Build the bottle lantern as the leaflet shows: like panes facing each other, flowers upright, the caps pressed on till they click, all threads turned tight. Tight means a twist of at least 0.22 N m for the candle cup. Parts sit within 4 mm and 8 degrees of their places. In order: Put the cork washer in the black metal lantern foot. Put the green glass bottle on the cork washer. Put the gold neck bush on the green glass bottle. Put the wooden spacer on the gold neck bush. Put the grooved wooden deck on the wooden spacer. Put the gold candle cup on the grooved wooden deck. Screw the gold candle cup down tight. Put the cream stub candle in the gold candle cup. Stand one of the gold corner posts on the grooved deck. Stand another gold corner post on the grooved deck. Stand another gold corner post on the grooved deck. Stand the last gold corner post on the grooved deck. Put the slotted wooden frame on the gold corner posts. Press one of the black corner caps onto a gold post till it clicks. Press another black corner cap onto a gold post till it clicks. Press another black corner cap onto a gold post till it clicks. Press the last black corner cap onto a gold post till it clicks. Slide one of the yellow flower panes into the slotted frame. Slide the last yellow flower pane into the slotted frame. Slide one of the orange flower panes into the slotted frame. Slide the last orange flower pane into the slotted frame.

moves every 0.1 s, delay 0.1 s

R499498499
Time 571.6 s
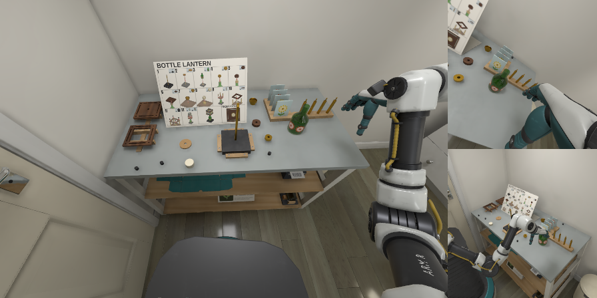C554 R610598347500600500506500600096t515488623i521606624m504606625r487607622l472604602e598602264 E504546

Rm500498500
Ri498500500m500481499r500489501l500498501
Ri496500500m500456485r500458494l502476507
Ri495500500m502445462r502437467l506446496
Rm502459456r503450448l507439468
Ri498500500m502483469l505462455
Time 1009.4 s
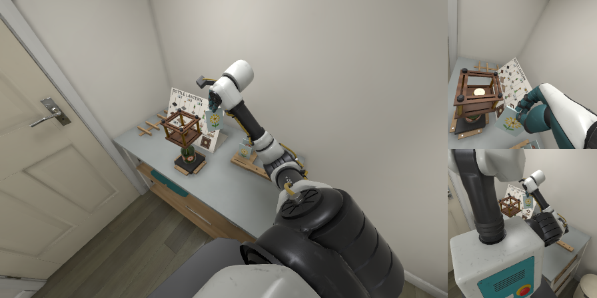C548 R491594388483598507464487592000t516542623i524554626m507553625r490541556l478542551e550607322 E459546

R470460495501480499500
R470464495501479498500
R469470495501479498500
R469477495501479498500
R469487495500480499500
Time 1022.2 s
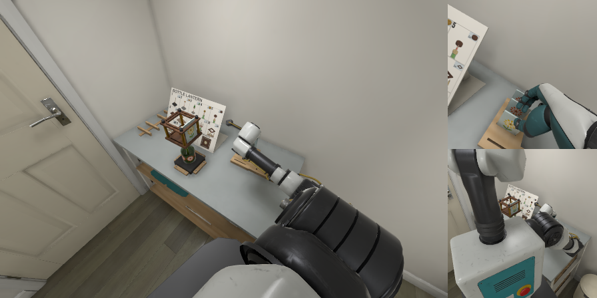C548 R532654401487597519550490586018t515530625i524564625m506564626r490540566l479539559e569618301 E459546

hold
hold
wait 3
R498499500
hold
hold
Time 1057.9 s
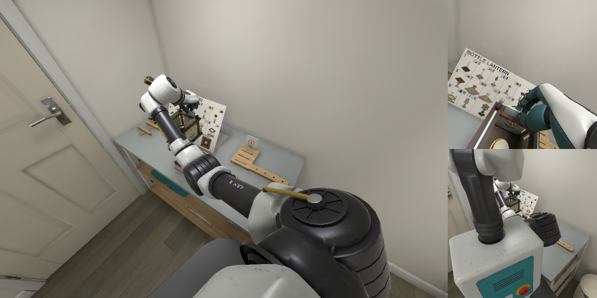C548 R461609405492597522554485583000t515542624i524554625m506554625r490543556l478542551e489602311 E459546

R500499498
R500500498
R500501499
R500502499
hold
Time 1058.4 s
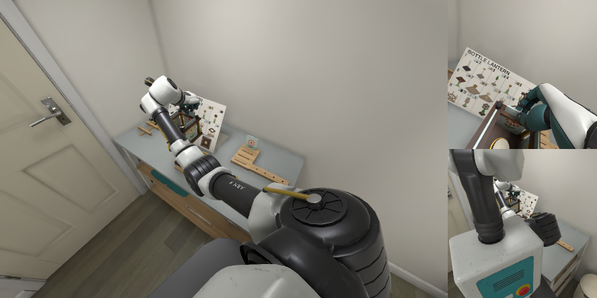C548 R460610405492597522553486584000t515542624i524554625m506554625r490543556l478542551e489602311 E459546

hold
R500498498
hold
hold
R500499498
R500500498
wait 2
R500500499t501525488i497487494m499486492
Rt500501500i500499500m500499500
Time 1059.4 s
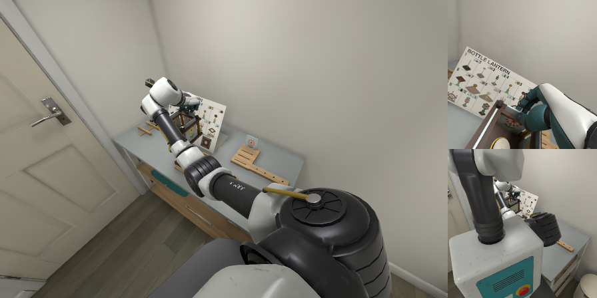C548 R460611405492597522553485584000t515542624i524554625m506554625r490543556l478542551e489603311 E459546

Rt500498500i500502500m500502500
Rt500497499i500504500m500504500
Rt500491499i500509499m500509499r500499502l500499501
Rt500489500i500510500m500509500r500496503l501497503
Rt500489501i500505500m500506500r500499505l500499504
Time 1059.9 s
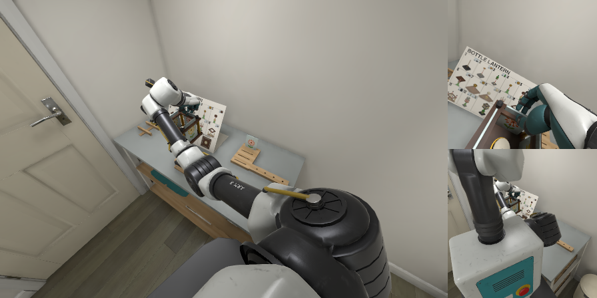C548 R460611405492597522553485584008t515537623i524561625m506560625r490542557l478541551e489602311 E459546

Rt500490502i500499501m500500501r500499504l500499503
R500496498t500495501m500498500r499501505l501500506
R500488498t500502500r500499505
R500482498t500504500
R500480498r500500502l500500501
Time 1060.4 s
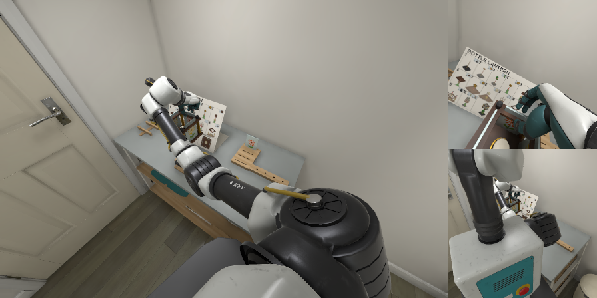C548 R461610405492597522553486584018t515529624i524562626m506562625r490540564l479539559e489602311 E459546

R500482498r500500501
R500487499
R500493499
hold
hold
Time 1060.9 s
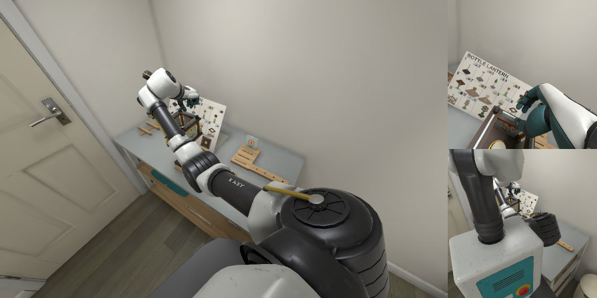C548 R461604405492597522553486584016t515531624i524562626m506562625r490540566l479539559e488599312 E459546

hold
R514492500t500499500i500501500m500501500
R529488503500500501500
R546488507
R554494508
R558502509
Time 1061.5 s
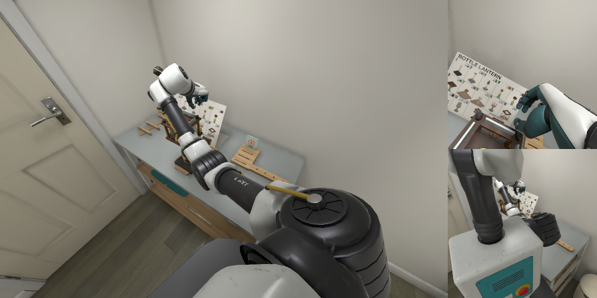C548 R473601407491597522553486584018t515530624i524563626m506563625r490540566l479539559e494601315 E459546

R557511508
R555519508499499500500
R553524507
R550528507500500501500
R548532506500500501500
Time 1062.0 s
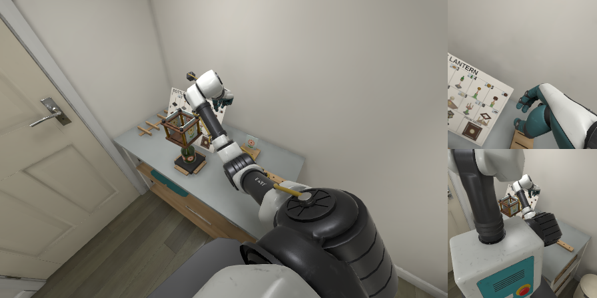C548 R499609412490597521552487584018t515530624i524563626m506563625r490540566l479539559e517609320 E459546

R547535507
R546536506
R544539506
R543541506499500500500
R542541506
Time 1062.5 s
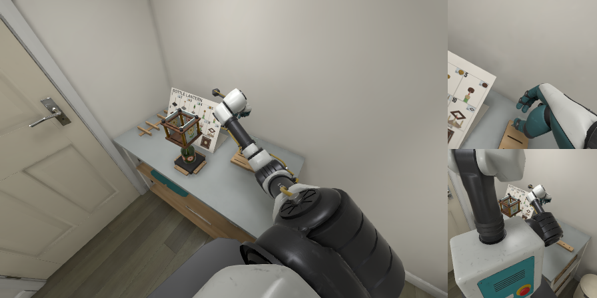C548 R521628416489597521552488584018t515530624i524563626m506563625r490540566l479539559e543614317 E459546

R541541506
R541543505500500501500
R539542505
R535536504
R529530504
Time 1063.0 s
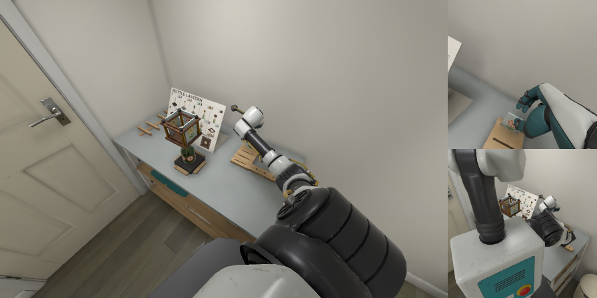C548 R538647419488597519552490585018t515530624i524563626m506563625r490540566l479539559e559613313 E459546

R518518502
R508508500
hold
hold
hold
hold
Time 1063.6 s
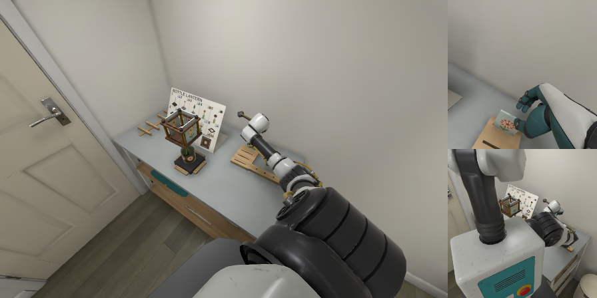C548 R546656420488597520552489585018t515530624i524563626m506563625r490540566l479539559e562613311 E459546

hold
R499498500
hold
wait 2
R499506500
R498514501
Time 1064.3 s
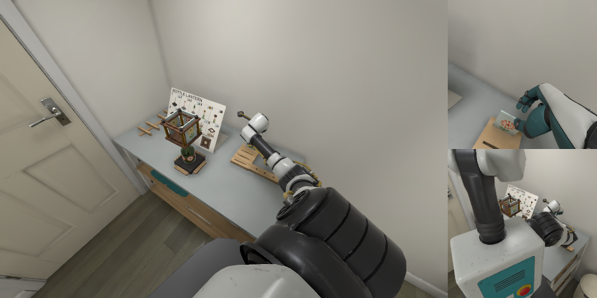C548 R546656421488597520552489585018t515530624i524563626m506563625r490540566l479539559e562613312 E459546

R497519502
R497517502
R498512501
R499507500
R500501499
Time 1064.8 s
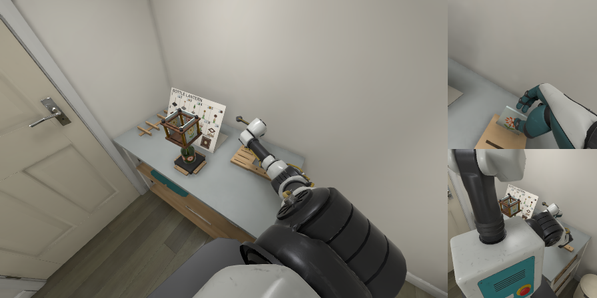C548 R545664422488597519552489585018t515530624i524563626m506563625r490540566l479539559e556615312 E459546

hold
hold
hold
Rt500505500i500494500m500495500
hold
Ri500494500m500495500
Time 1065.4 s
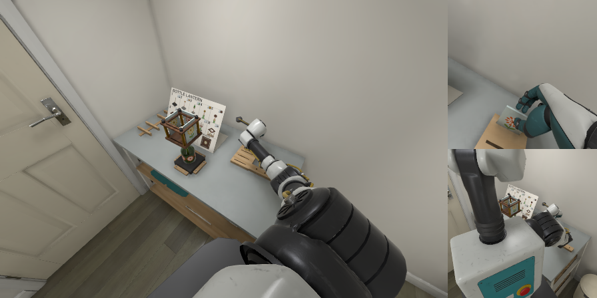C548 R545665422488597520552489585013t515532624i524560626m506561625r490540566l479539559e556616312 E459546

Rt500504500i499494500m500495500
Rt500504500i500494500m500495500
Rt500504500i500494499m500495500
R500496499t499500500i500497499
R499486499t502520492i497489495m499492495r500500499l500500499
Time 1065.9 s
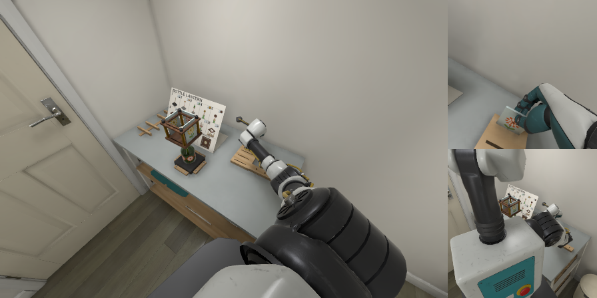C548 R545665422488597520552489585001t515536625i525553626m506553626r490540566l479539559e556616312 E459546

R498473499t505538479i494481490m499484489r500500497l500500497
R489459497t509549466i492475486m498478485l501500497
R479452495t509547467i492475486m499479486r500500497
R468449494499500500500i492474485m499478485r500500497l501501498
R464448494499500499500l500500498
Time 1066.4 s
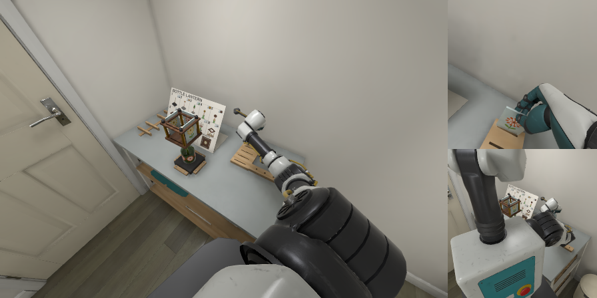C548 R540650421488597520552489584000t515540623i524552625m506552624r490540562l479539556e558614313 E459546

R462449494r500500497l500500498
R462449494499499499500l500500498
R462448494r500501497l500501498
R462449494499500499500
R462449493499500499500
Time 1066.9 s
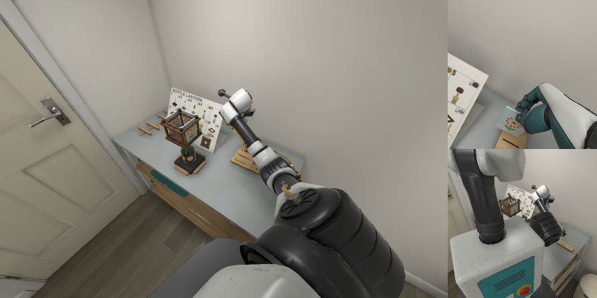C548 R525628419490598518552489585000t515540623i524552625m506552624r490540559l479540553e547612318 E459546

R462449493t508545468r499501499l500501499
R462449493499500499500
R462450493499500498500
R461451492r500501499l500501499
R459452490
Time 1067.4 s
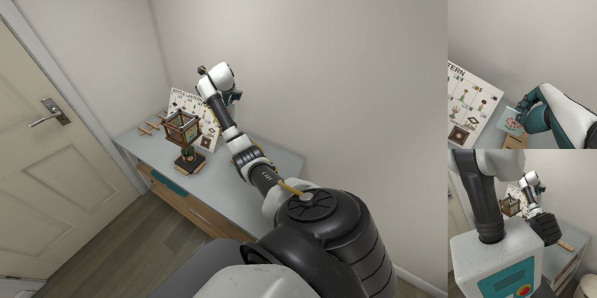C548 R505603416492598517552490585000t515540623i524552625m506552624r490542557l478542552e524605325 E459546

R458455488500500499500
R456456486499500499500
R454460484499500498500
R451463481
R449470477499500499500
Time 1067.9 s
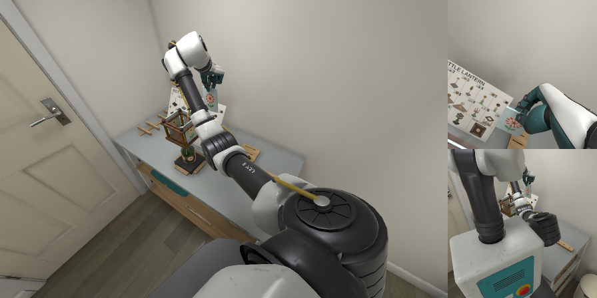C548 R484583410494599516551490585000t515540623i524552625m506552624r490542556l478542551e500591326 E459546

R448475474499500499500
R448485470499500498500
R448492468
R449503465499499499500
R452509464499499499500
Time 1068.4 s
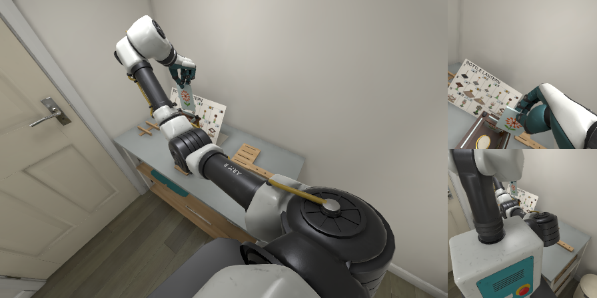C548 R460575397496599515551489585000t515540623i524552625m506552624r490542556l478542551e482582317 E459546

R460516467
R468515472499500499500
R482510482i492472484r500501499
R491504491
R499500497
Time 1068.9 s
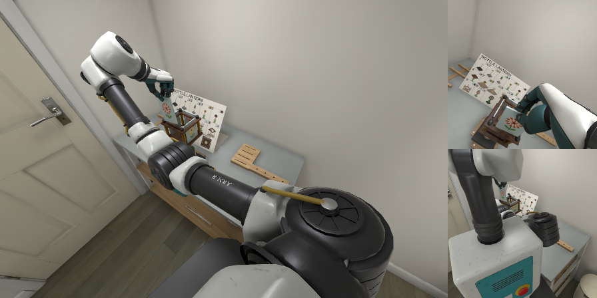C548 R445582385498599513551490586000t515540623i524552626m506552624r490543556l478542551e472584306 E459546

hold
R500498498
hold
hold
hold
hold
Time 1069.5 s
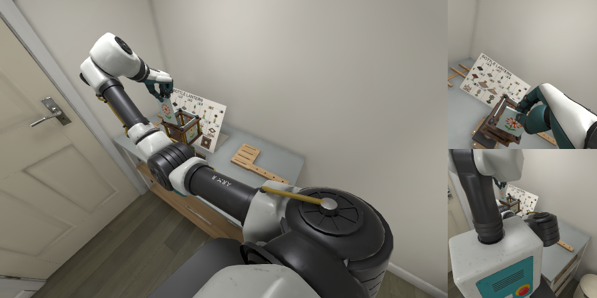C548 R444582384498599513551490586000t515540623i524552626m506552624r490543556l478542551e472584306 E459546

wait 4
R501501498503501499500
R501504497505502499500
R501507497506502499500
R501506497505502499500
R501504498
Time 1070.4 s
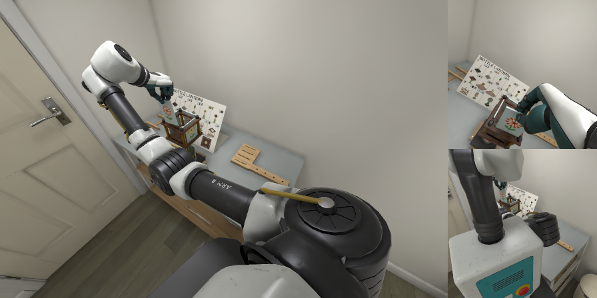C548 R444584384499598518552485584000t515540623i524552626m506552624r490543556l478542551e472587304 E459546

R500503498t509545468i492472483m498479486
R500502499501500500500
R500503498
R500503498
R500503498
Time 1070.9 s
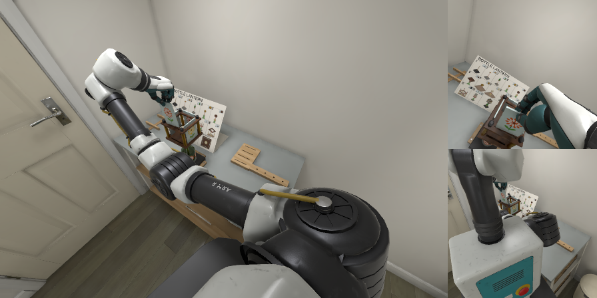C548 R445587384500598521553483583000t515540623i524552626m506552624r490543556l478542551e472590302 E459546

R499503499
R499502499
R499501499
R500499498
hold
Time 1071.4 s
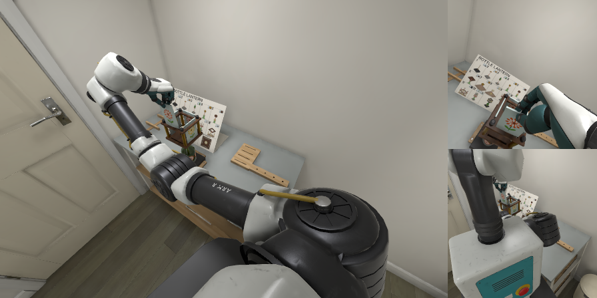C548 R444588385500598521553483583000t515540623i524552626m506552624r490543556l478542551e472591302 E459546

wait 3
R500499499
R499499499
R499501499
R500502498
R503504496502500503500
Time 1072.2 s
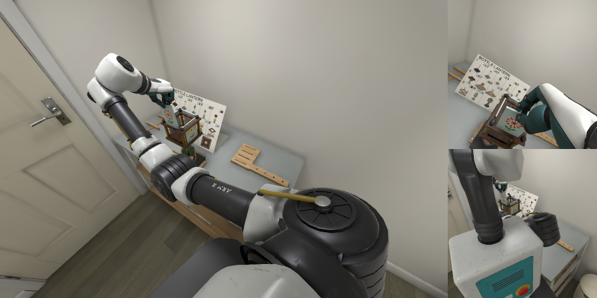C548 R444589385500598521553483583000t515540623i524552626m506552624r490543556l478542551e472591302 E459546

R507505494504500506500
R509507493505500508500
R508507493505500507500
R505505495
R502502497501500502500
